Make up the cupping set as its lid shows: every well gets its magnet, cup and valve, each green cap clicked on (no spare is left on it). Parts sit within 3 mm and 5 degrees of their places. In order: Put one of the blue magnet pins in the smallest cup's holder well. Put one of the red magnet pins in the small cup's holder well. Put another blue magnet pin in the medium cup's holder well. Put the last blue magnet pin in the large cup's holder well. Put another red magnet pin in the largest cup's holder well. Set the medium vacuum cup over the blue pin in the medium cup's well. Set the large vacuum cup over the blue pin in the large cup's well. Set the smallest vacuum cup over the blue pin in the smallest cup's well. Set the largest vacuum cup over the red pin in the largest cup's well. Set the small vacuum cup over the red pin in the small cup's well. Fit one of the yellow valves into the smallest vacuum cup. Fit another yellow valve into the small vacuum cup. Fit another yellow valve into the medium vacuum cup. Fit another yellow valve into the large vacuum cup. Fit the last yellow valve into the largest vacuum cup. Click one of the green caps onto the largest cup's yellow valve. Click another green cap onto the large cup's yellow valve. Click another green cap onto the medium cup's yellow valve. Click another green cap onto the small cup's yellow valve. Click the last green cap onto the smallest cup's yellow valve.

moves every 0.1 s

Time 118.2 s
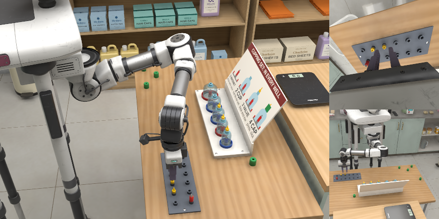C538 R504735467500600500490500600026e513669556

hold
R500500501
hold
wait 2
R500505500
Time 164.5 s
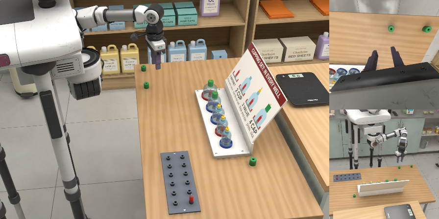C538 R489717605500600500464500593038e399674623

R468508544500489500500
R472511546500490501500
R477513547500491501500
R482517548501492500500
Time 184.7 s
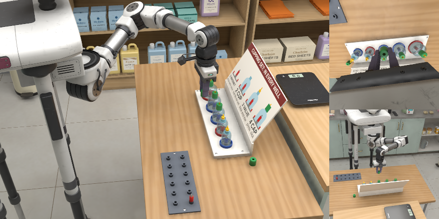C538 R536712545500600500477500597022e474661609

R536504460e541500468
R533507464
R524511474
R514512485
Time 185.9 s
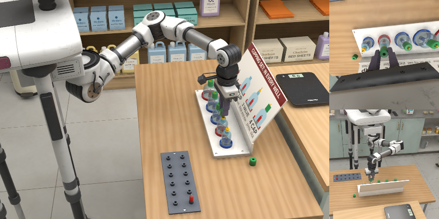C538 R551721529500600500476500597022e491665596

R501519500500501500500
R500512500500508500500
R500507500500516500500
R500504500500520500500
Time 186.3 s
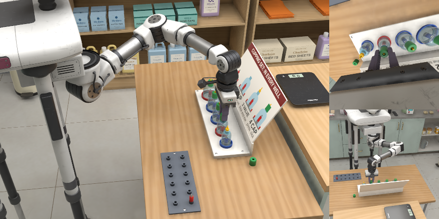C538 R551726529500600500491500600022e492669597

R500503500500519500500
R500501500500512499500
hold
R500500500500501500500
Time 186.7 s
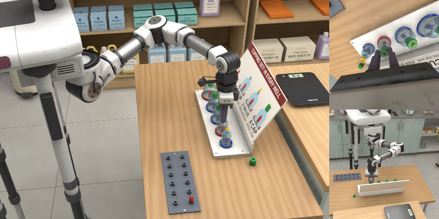C538 R551727529500600500505500600022e492670598

hold
hold
R500501500
R500502500500500500510
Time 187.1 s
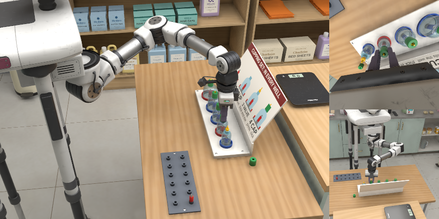C538 R551727529500600500506500600022e492670597

hold
hold
hold
R500498500
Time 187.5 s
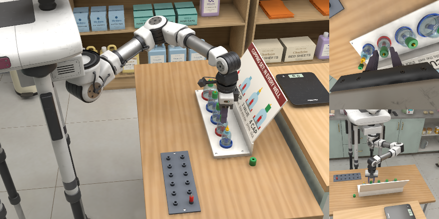C538 R551727529500600500506500600032e492671597

R500490500
R500483500
R500486500
hold
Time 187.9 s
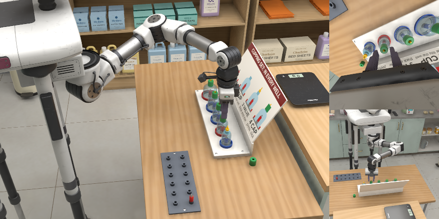C538 R551722529500600500506500600032e492668597

hold
R500501500500500500477
hold
hold
hold
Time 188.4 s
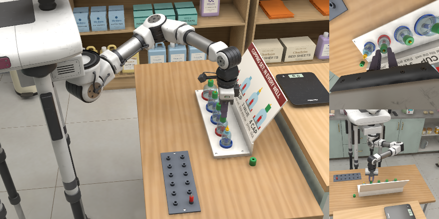C538 R551723529500600500505500600012e492668597

hold
hold
hold
R500504500
R500509500
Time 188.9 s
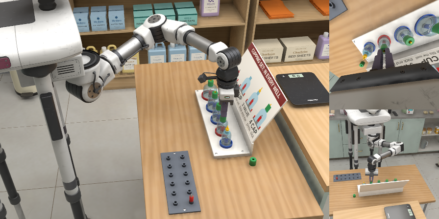C538 R551723529500600500506500600009e492669597

R500513500
R500515500
R500517500
R500515500
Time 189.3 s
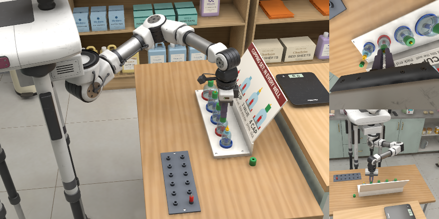C538 R551724529501600500505500600009e492669597

R500506500
R500498500500500501524
R500496500
hold
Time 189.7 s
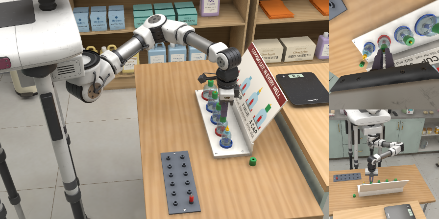C538 R551723529500600500505500600009e492669597

hold
hold
hold
R500501500
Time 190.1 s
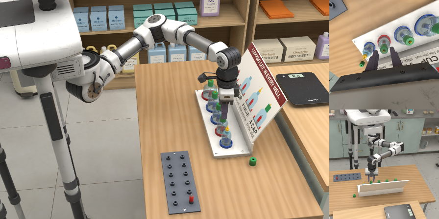C538 R551723529500600500505500600033e492669597

R500508500
R500515500
R500513500
R500506500
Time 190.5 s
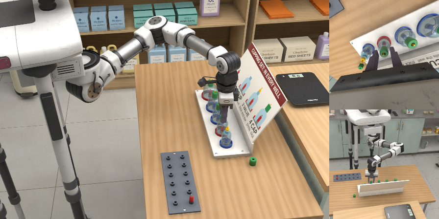C538 R551727529500600500506500600033e492671598

R500502500
R500501500
hold
R500500500500500500468
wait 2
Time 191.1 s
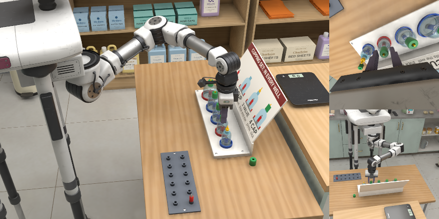C538 R551728529500600500506500600033e492671598

hold
hold
hold
R500499500
R500497500
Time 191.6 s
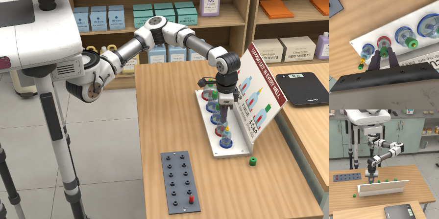C538 R551728529500600500506500600022e492671598

R500495500
hold
R500498500
hold
hold
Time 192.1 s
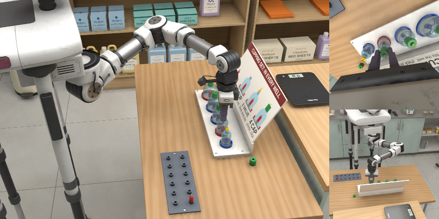C538 R551726529500600500505500600022e492670598

hold
R500503499
R501505499500500500510
R501504499
hold
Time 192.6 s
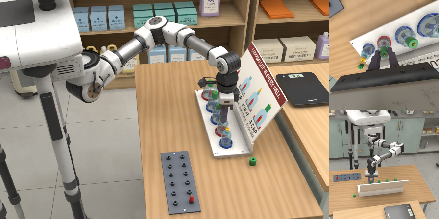C538 R551727529500600500506500600022e492671597

hold
hold
hold
R500499500
R500493500
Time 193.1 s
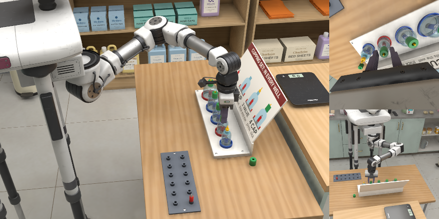C538 R551727529500600500506500600032e493671597

R500485499500499500506
R503474493500498500500
R508466484500496500500
R515468473500492500500
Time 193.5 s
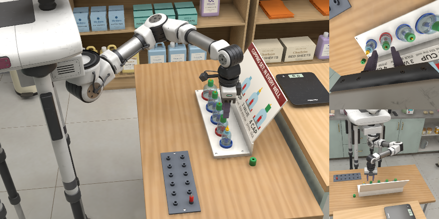C538 R553718526500600500502500600038e494666594

R521477464500488500500
R524491458500486501500
R526501456500484500500
R525512457500483500500
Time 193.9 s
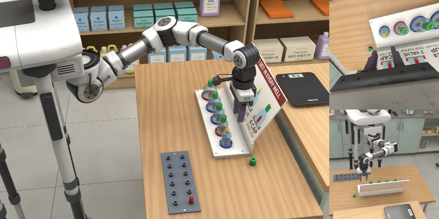C538 R562712509499600500483500599038e503663577

R524520459500483500500
R521530464500485500500
R518537470500487499500
R513541479500490499500
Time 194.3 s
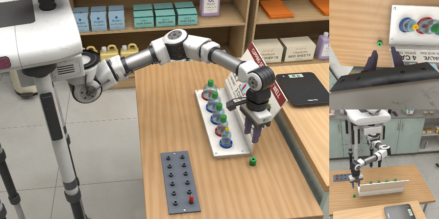C538 R571723494499600500462499592038e511669561

R509540486499493499500
R505533493
R502523497e503508498
R500512499
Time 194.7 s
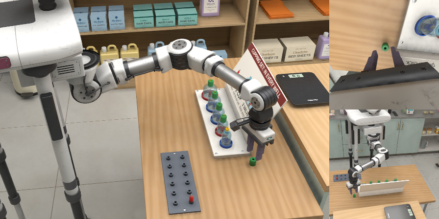C538 R573736490500600500456500590038e514676558

hold
R500501501500500500500
hold
hold
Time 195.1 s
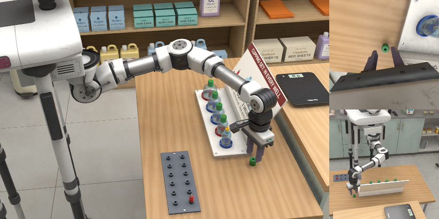C538 R573738490500600500456500590038e514676558

hold
R500504500
R500509500
R500515500
R500517500
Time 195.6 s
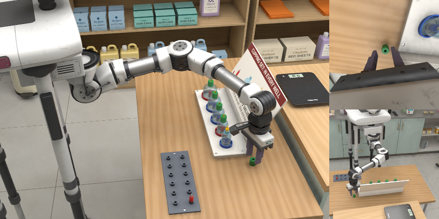C538 R573741490500600500456500590038e514677558

R500515500
R500510500
hold
R500501500
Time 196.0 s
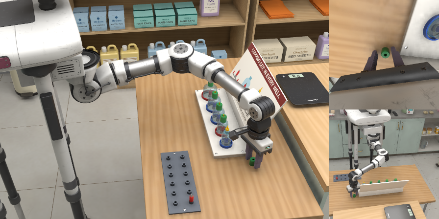C538 R573746490500600500456500590038e514679558

R500500500500500500462
hold
hold
hold
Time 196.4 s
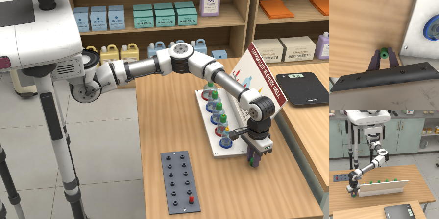C538 R573746490500600500456500590023e514680558

hold
hold
R500499500
R500493500
R499484501
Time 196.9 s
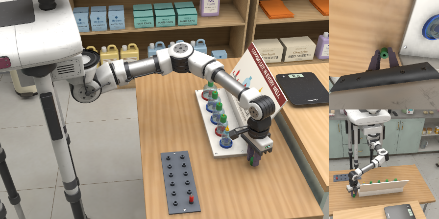C538 R573744490500600500456500590022e514679558

R497470504500502500500
R492460508500504500500
R486455514500507500500
R480457520501508500500
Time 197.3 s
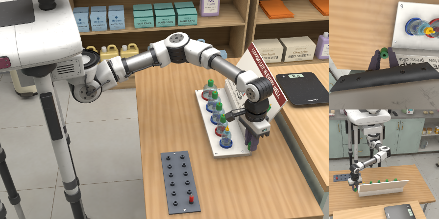C538 R569728495500600500463500593022e512671563

R474462526500510501500
R470469530500510501500
R469478532500508500500
R470487530501505500500
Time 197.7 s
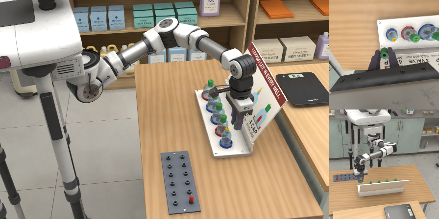C538 R557716507501600500474501597022e504663577

R477497523
R486505515500501501500
R494507507
hold
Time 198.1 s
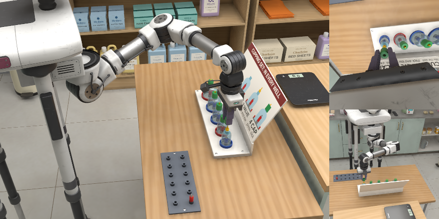C538 R552717512500600500476500597022e499663585

hold
hold
hold
R500509500
R500518500
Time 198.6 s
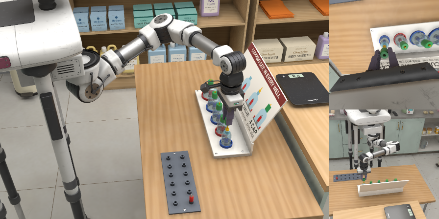C538 R552718512500600500476500597022e499663585

R500521500
R500518500500501500500
R500512500500508500500
R500507500500516500500
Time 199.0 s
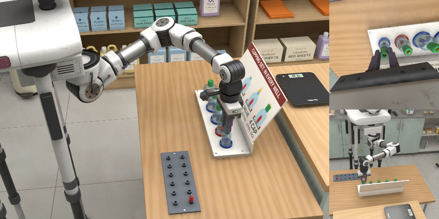C538 R552726512500600500480500598022e500667586

R500504500500520500500e500503501
R500503501500519500500
R500501501500512500500
R500500500
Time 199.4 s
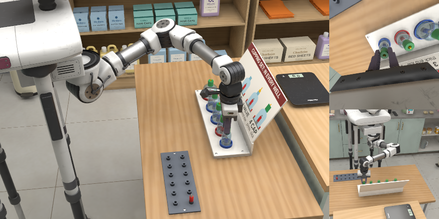C538 R552727513500600500505500600022e500669586

hold
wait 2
R500501500
R500502500500500500510
hold
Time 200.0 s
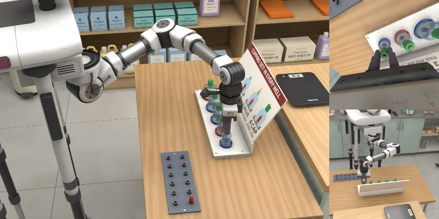C538 R552727513500600500505500600022e500669586

hold
hold
hold
hold
R500499500
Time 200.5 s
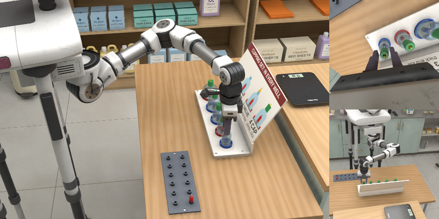C538 R552727513500600500505500600032e500669586

R500491500
R500483500500500500477
R500486500
hold
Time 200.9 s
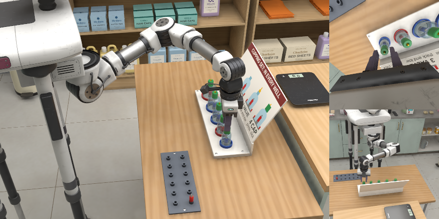C538 R552723512500600500505500600032e500667586

R500500500
hold
hold
hold
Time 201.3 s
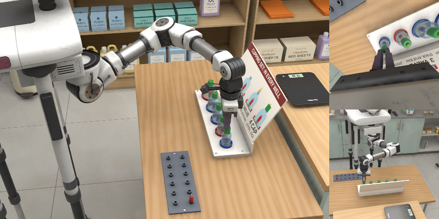C538 R552723513500600500505500600008e500667586

R500505500
R500510500
R500513500
R500516500
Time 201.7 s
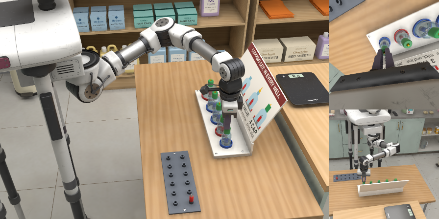C538 R552724512500600500505500600008e500667586

R501517500
R501515500
R500507501
R500498500500500501524
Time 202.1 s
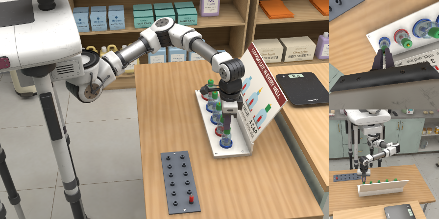C538 R552724513500600500505500600008e500667586

R500497500
R500497500
hold
R500499500
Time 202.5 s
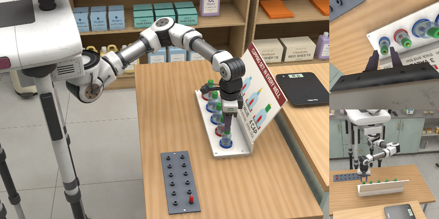C538 R552723513500600500505500600033e500667586

hold
R500501500
R500508500
R500515500
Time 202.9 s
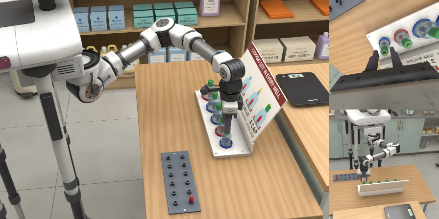C538 R552724512500600500505500600032e500667586

R500513500
R500507500
hold
R500501500
R500501500500500500468
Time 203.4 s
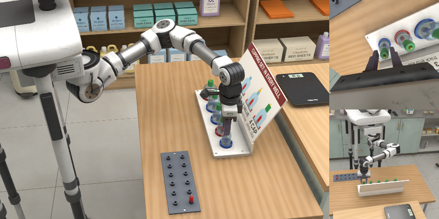C538 R552728513500600500505500600032e500669586

hold
R500500500
hold
hold
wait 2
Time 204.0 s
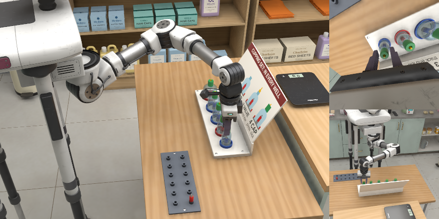C538 R552728513500600500505500600031e500669586

hold
hold
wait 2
R500497500
R500495500
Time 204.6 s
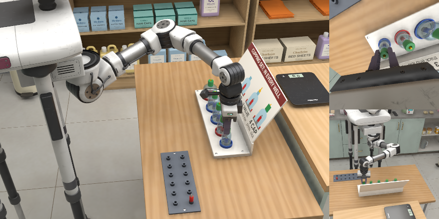C538 R552727513500600500505500600022e500669586

hold
R500498500
hold
hold
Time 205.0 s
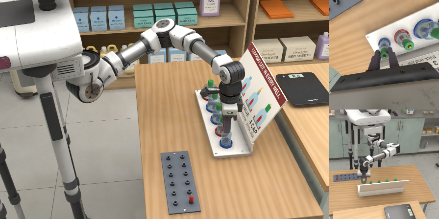C538 R552726513500600500505500600022e500669586

hold
R500503500
R500506500500500500510
R500505500
hold
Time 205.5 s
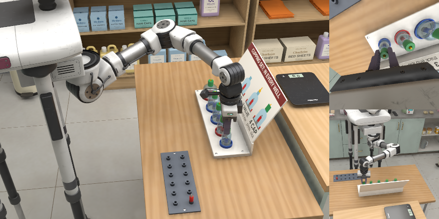C538 R552728513500600500505500600022e500669586

hold
hold
hold
R500499500
R500494500
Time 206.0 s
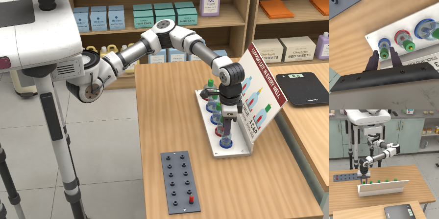C538 R552728513500600500505500600032e500669586

R499487500500500500522
R495476499
R488468499500500500540
R476466498500500500535
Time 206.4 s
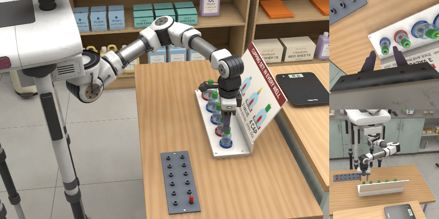C538 R551721512500600500505500600049e499665586

R467470497500500500540
R466475497500500500528
R471478498500500501525e491491506
R481483498e496496503
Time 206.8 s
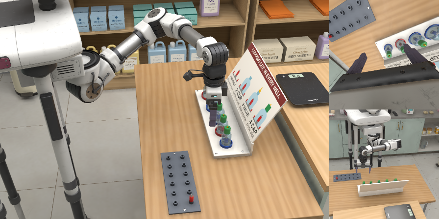C538 R537707511500600500505500600110e493659590

R491488499
R497494500
R500498500
hold
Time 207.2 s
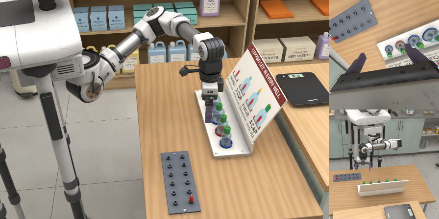C538 R534704511500600500505500600110e493658590

hold
R500500500
hold
hold
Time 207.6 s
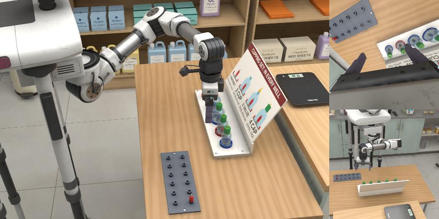C538 R535704511500600500505500600110e493658590

hold
hold
hold
hold
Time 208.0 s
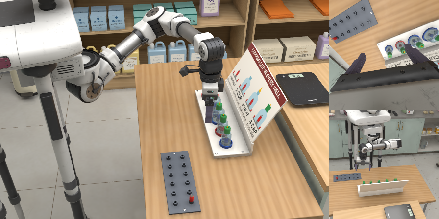C538 R535704511500600500505500600110e493658590

done
